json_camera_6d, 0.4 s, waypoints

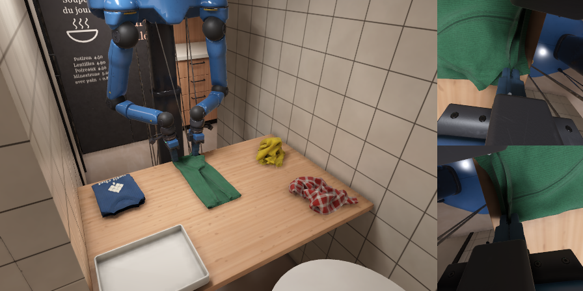R -225 68 1413, 11 85 52, 48 41 -78, 5. L -124 39 1461, -9 90 43, -48 -41 77, 3. Base. Camera 829, 1 -86 -52
{"right": {"position": [-0.225, 0.068, 1.413], "rotation": [0.873, -0.331, 0.359, 0.476, 0.411, -0.778], "gripper": 0.005}, "left": {"position": [-0.124, 0.039, 1.461], "rotation": [-0.874, 0.140, -0.466, -0.479, -0.415, 0.773], "gripper": 0.003}, "base": [0.000, 0.000, 0.000]}

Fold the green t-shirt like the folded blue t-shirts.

{"right": {"position": [-0.214, 0.040, 1.376], "rotation": [0.875, -0.325, 0.360, 0.474, 0.414, -0.777], "gripper": 0.000}, "left": {"position": [-0.112, 0.011, 1.423], "rotation": [-0.874, 0.143, -0.464, -0.479, -0.412, 0.775], "gripper": 0.003}, "base": [0.000, 0.000, 0.000]}
